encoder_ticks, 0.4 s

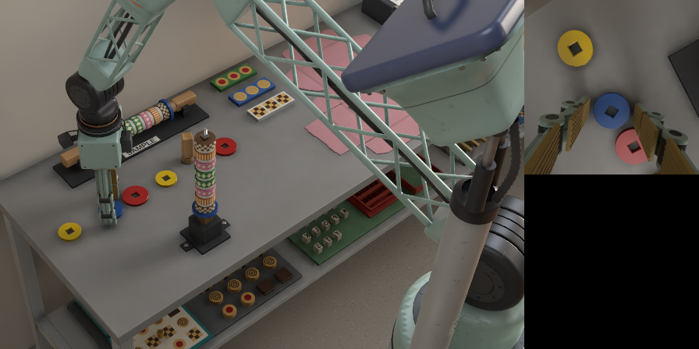R joints -17 54 98 0 28 -35, 810 234 28, 0 0 -100, 79 -61 0, 68. Torso joints 151. Base. Camera -367 886 1463, 51 -48 -71, -65 -76 4
1858,2668,3158,2046,2369,1645,68,151,0,0,2048

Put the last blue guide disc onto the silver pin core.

1857,2666,3158,2046,2370,1645,49,151,0,0,2048
